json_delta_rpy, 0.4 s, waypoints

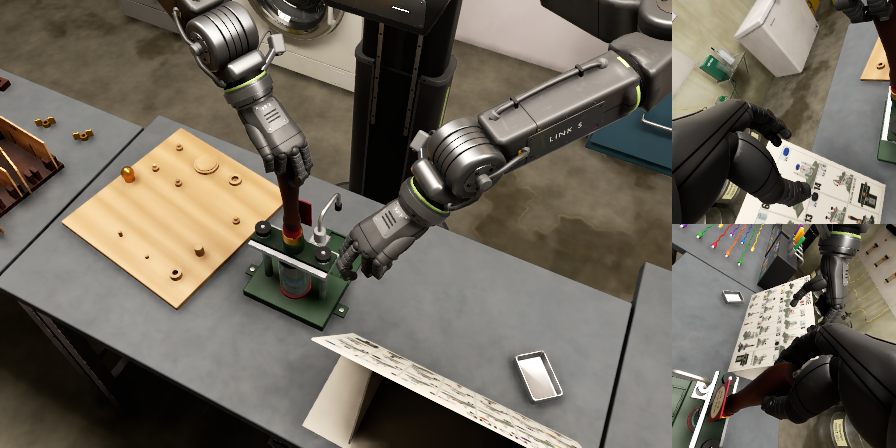R 488 39 349, -1 0 -100, 36 93 0, 29, tips 13 18 105, 20 60 106, 5 59 105, -9 36 47, -18 35 43. L 558 205 321, 0 0 -100, -76 64 0, 50, tips 12 -8 104, 20 -70 106, 5 -71 105, -8 -34 56, -18 -33 50. Base. Camera 964 340 985, -53 -25 -81, -45 89 2

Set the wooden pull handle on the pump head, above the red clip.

{"right": {"position": {"x": -0.7, "y": 0.3, "z": -1.7}, "rotation": {"roll": -0.5, "pitch": 0.0, "yaw": -37.8}, "grip": 0.17, "thumb": {"thumb_x": 1.7, "thumb_y": 22.9, "thumb_z": -6.9}, "index": {"index_x": -0.7, "index_y": -12.8, "index_z": -4.1}, "middle": {"middle_x": 0.5, "middle_y": -10.4, "middle_z": -4.2}, "ring": {"ring_x": -0.3, "ring_y": -0.6, "ring_z": -0.3}, "little": {"little_x": 0.4, "little_y": 0.0, "little_z": -0.1}}, "left": {"position": {"x": -0.1, "y": 0.7, "z": -0.1}, "thumb": {"thumb_x": 0.2, "thumb_y": 0.0, "thumb_z": 0.0}, "index": {"index_x": 0.0, "index_y": 0.6, "index_z": 0.0}, "middle": {"middle_x": 0.0, "middle_y": -0.2, "middle_z": 0.0}, "ring": {"ring_x": 0.0, "ring_y": 0.0, "ring_z": 0.1}, "little": {"little_x": 0.2, "little_y": 0.4, "little_z": -0.3}}}
